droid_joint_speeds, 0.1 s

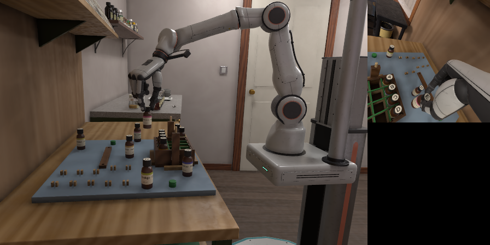R joints 15 8 100 20 62 -87, 631 -27 210, 1 0 -100, 79 61 1, 7, tips 21 44 177, 22 83 178, 9 62 92, -14 58 82, -31 59 74. Torso joints 484. Base. Camera 626 1004 365, -13 -97 -21, -99 13 2

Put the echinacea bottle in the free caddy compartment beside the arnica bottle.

[-0.40, -0.57, 0.54, -0.07, -0.23, 0.49, 1.00, 0.000, 0.000, 0.000, 0.000, 0.000, 0.000, 0.001, 0.010, -0.009, 0.000, 0.000, 0.000, -0.004, 0.005, -0.013, 0.000, 0.000, 0.000, 0.00]
